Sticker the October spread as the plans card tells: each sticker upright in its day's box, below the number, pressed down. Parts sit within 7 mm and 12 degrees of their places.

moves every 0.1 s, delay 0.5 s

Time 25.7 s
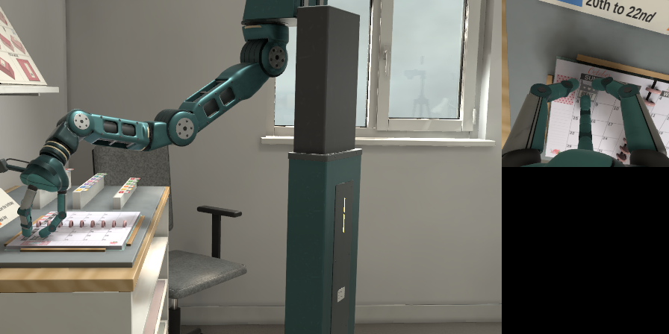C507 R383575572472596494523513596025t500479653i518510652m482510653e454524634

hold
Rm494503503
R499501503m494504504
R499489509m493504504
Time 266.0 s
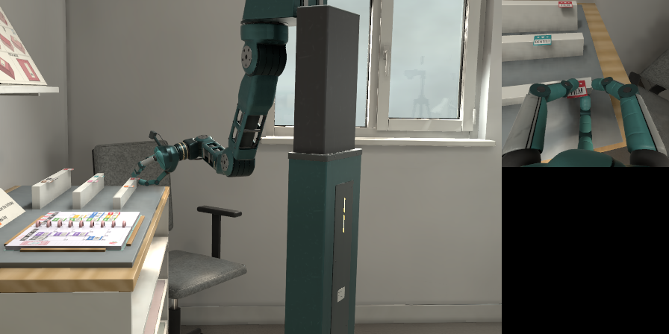C507 R408570763416553512535537586025t500479652i518510653m482510653e492552713

R500486500m503499498
R500485500500499500500
R500484500
R500489500
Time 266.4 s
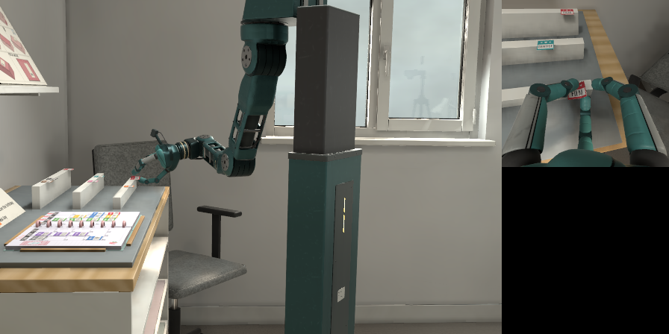C507 R408568763415552511534538586027t500479652i518510653m480512654e492552713

hold
hold
Rm500500501
Rm499500501
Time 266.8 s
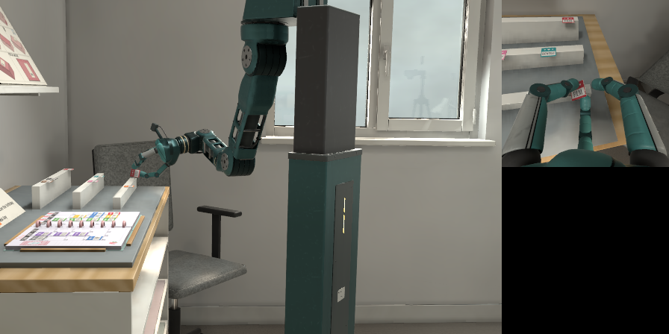C507 R408562763415552511534538586024t500479652i518510653m483510652e492551714

hold
R500500499t500502500i498499500
R498495491499501499500i498499499m502499499
R496488479498501498500t500502499i497498499m503498499
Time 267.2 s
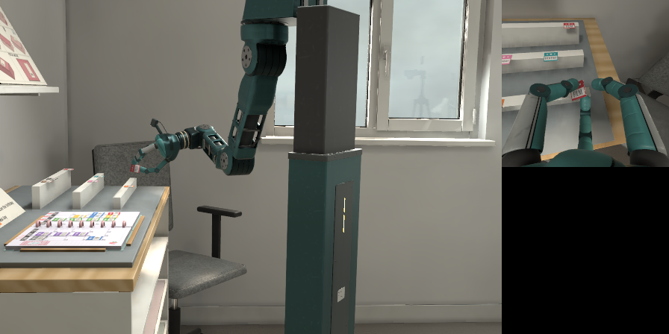C507 R408560763415552511534538586024t500479652i518510653m483510652e491551714

R493490464497502497500t500502499i497498499m504498499
R490496452495503496500
R489500446494503495500
R489501446494503495500
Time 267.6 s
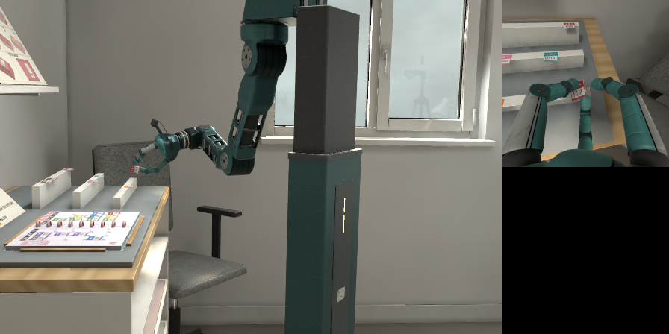C507 R408560762415552511534538586024t500480652i517510653m482510653e492552713

R489502446494503495500
R490502447494502495500
R490501446494502495500
R489501446494503496500
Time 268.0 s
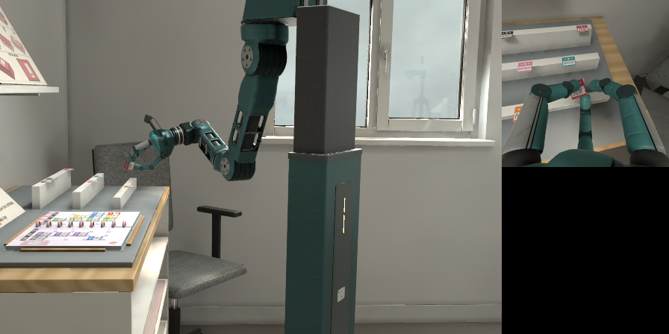C507 R404557745419557510539541583017t500482651i514508651m486508651e493556702

R489501446494503496500
R489501447494502495500
R489501447494502495500
R489502447494503495500
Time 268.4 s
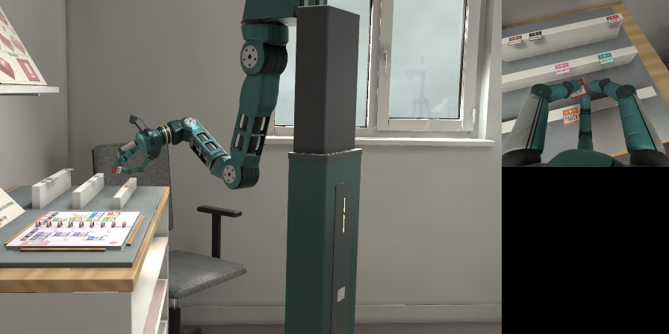C507 R399558722424564508546544577016t500482651i514508651m486508651e495559690

R490502446494503495500
R490501446494502495500
R489501446494502495500
R489501447494503496500
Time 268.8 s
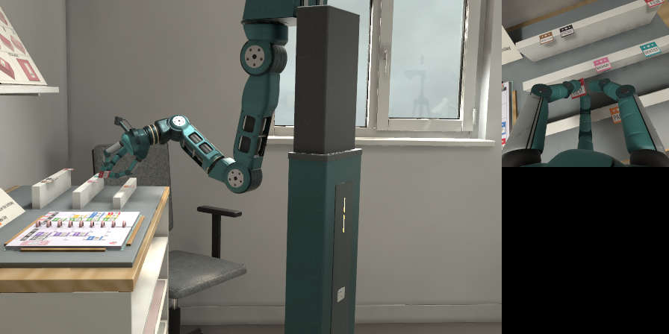C507 R394559699429570506553547571016t500482651i514508651m486508651e496560684

R489501448494503495500
R490502448493503495500
R491506456494502496500
R493512466496502497500
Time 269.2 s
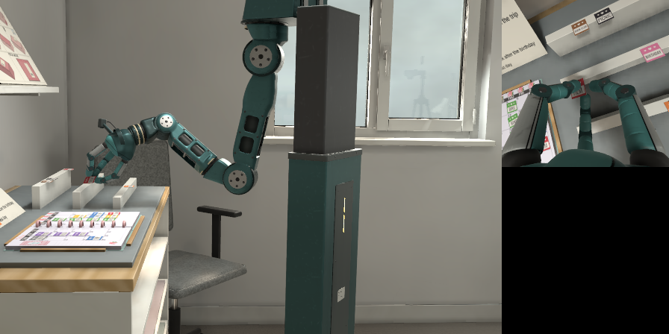C507 R389560675435576502559549564016t500482651i514508651m486508651e492559680

R496518479498501498500
R499521489
R500516496
hold
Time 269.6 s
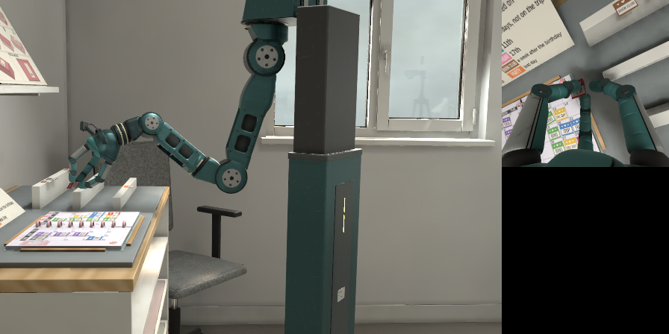C507 R385561653441581498566550557016t500482651i514508651m486508651e485558674

hold
R500500501
hold
hold
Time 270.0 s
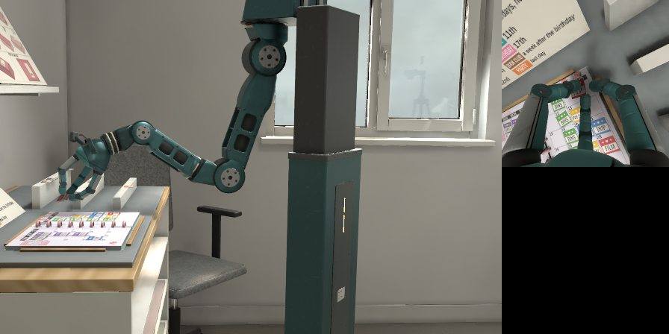C507 R383569644443582497568549555016t500482651i514508651m486508651e486558672

hold
R501504501500503492500
R502508501500505484500
R499509500501503481500
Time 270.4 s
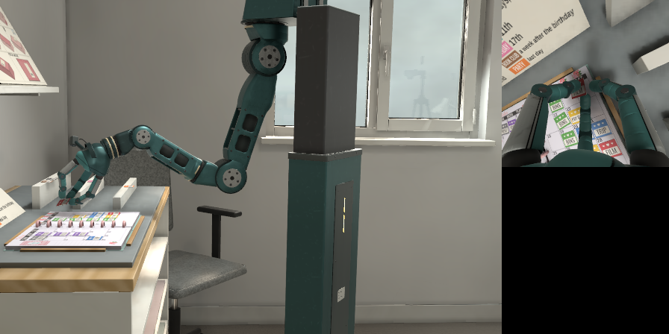C507 R383569644443582497567550555016t500482651i514508651m486508651e486558672

R496509500501501481500
R496507500501500482500
R498505500500500483500
R499503500500500484500
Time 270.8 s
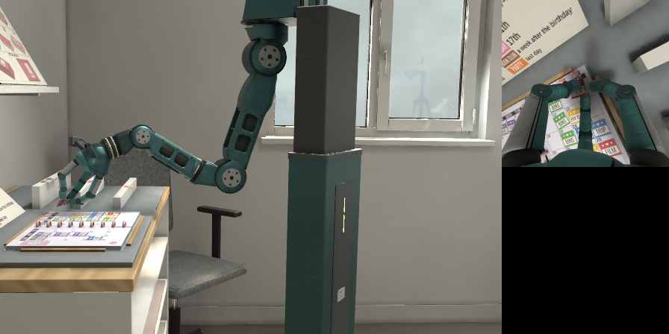C507 R383571645449586498572544553016t500482651i514508651m486508651e482556671

R499503500501500484500
R499502500501500486500
R499502500500500487500
R500504500500500489500
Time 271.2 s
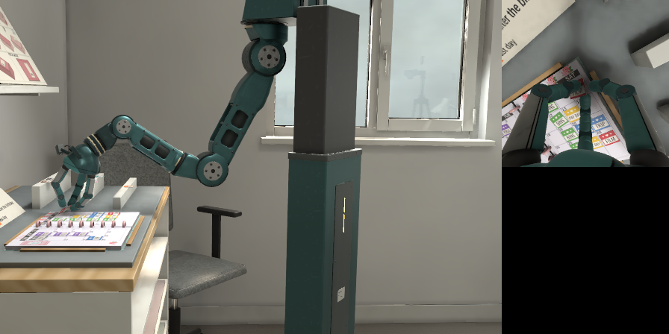C507 R383575645474597500583522552016t500482651i514508651m486508651e469550669

R501505500501500490500
hold
R501504500500500498500
hold
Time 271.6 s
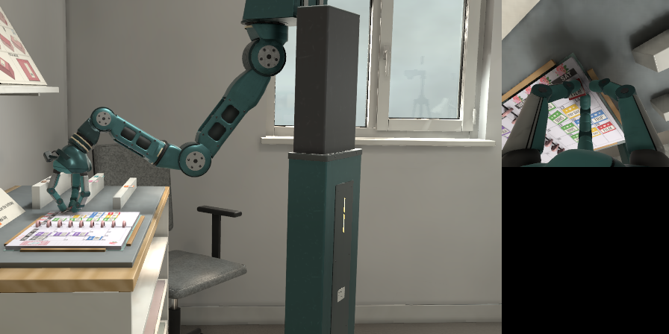C507 R383576645496600500585503552017t500482651i514508651m486508652e458544667

hold
R501502499500495502500
R501500498500489504500
R501498497500487505500
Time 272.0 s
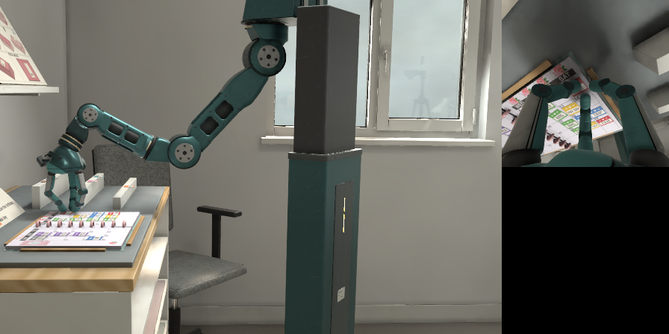C507 R383576645507600500585494552016t500483651i514508651m486508652e455540667

R500497497499487505500
R497497495499485504500
R495498494500482502500t500500501i500500501m500500501
R494500495500481500500t500499500m500500501
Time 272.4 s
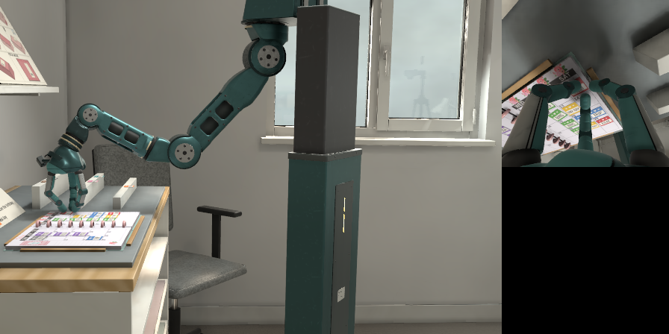C507 R383576645505600500583496556016t500484651i514508651m486508652e456541667

R495503496500483499500t500501500i499499499m502499499
R497506498500489500500t500503500i499499500m501499500
R500507500t500501500i498499499m502499499
R501506501
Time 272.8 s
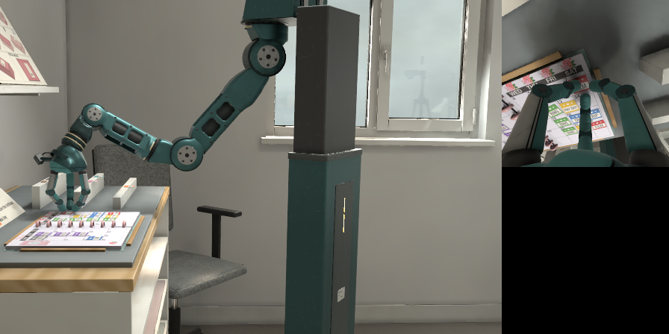C507 R382575643499600500569501573016t500483651i514508651m486508652e455541668

Ri498499500m502499500
hold
hold
R500490504t500504498i494497497m506497497
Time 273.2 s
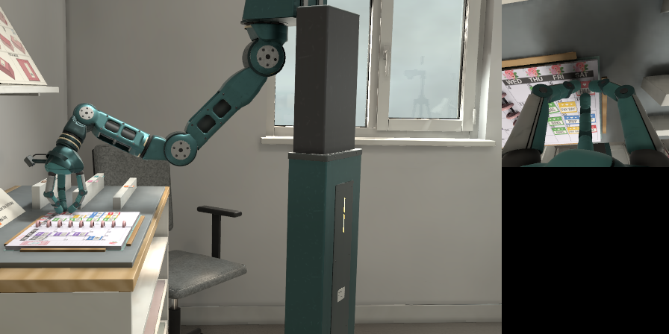C507 R381576641499600500552501585014t500484652i513507652m487507651e452539668

R499474508t500510496i488493493m512493493
R495467519500501503500t500513494i484491490m516491490
R494472531501501506500i488493492m512493492
R493481540501500509500t500502499i494496496m506497496
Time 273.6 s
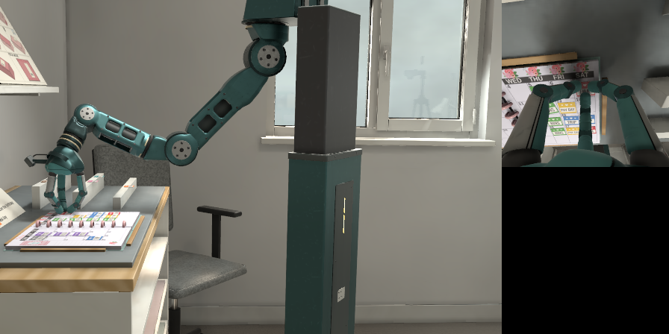C507 R381576641498600500552501585011t500484651i511506651m489506651e453539668

R491489545501500512500t500494502i504502501m496502501
R490495548502501513500t500489504i511506504m489506504
R489496550502501512500t500489504i511506504m489506504
R489496551502501511500
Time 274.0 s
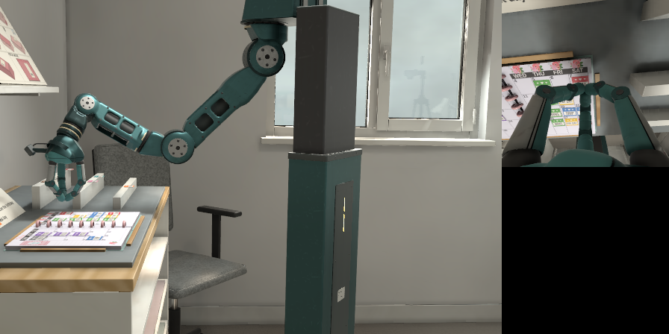C507 R379566647496600500553502585000t500491648i506503649m494503648e450537671

R489495551502500512500
R489495551502500512500
R489495551502501512500
R489496551502501512500
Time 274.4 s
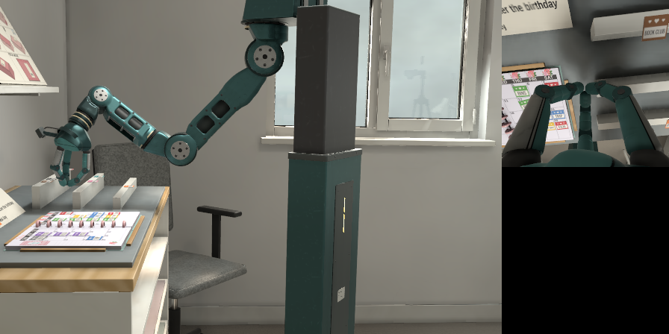C507 R375562667478598503552509585013t500484651i512507651m488507651e454541681

R489496551502501512500
R489496551502501512500
R489496551502500512500
R489496551501500512500
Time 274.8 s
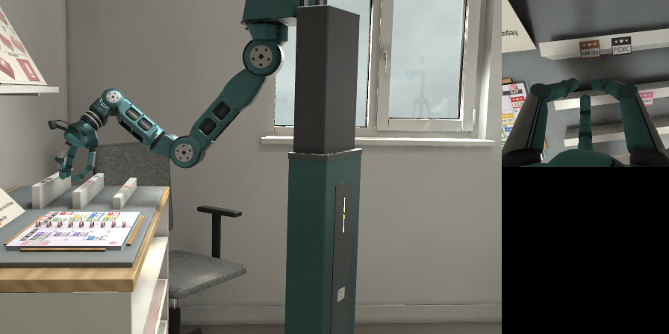C507 R370559689461592505551516585024t500479653i517510653m483510652e457543691

R489496551501501512500
R489496551502501512500
R489496551502501512500
R489495549502500513500
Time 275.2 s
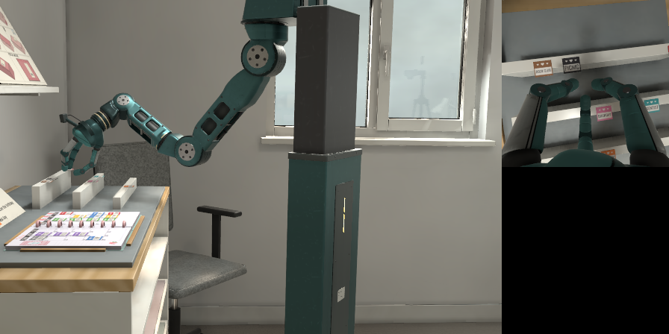C507 R365557712446584509548523585024t500479653i517510653m483510652e460542700

R490497546502500513500
R492501538502501510500
R494506529502501507500
R496513518
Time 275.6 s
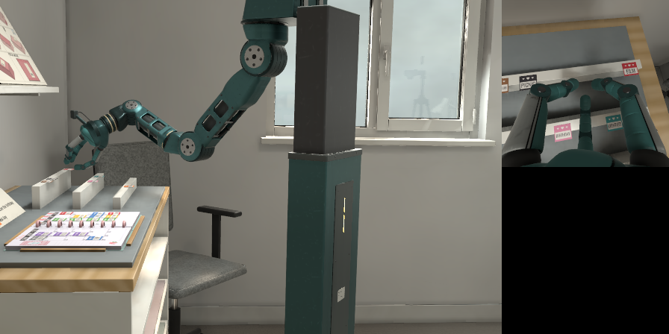C507 R360555734432572511544529585024t500479653i517510653m483510652e461538711

R498517510500500501500
R499513504
hold
hold
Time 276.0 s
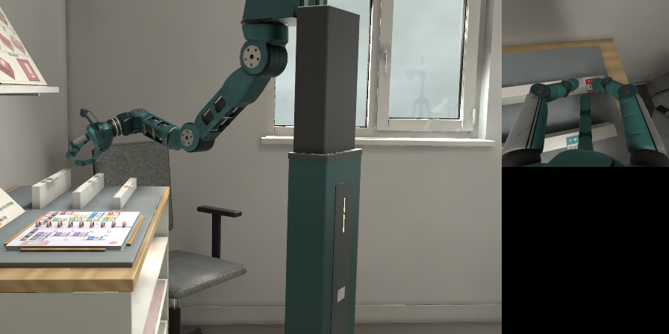C507 R356554752421560513540534585024t500479653i517510653m483510652e460532719

hold
R499504502
R497509504
R496509506
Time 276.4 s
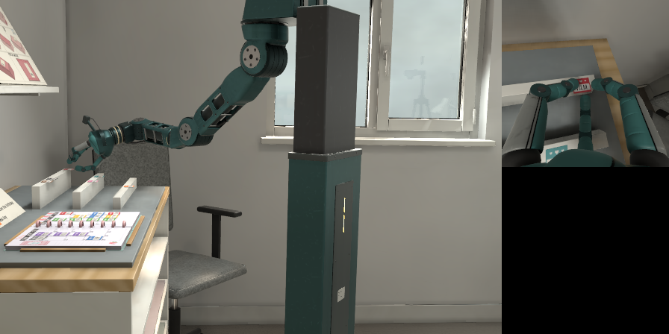C507 R356560757420558513539534586024t500479653i517510653m483510652e459530721

R496507505
R495505503500499503500
R495502501500498506500
R497499501500499506500
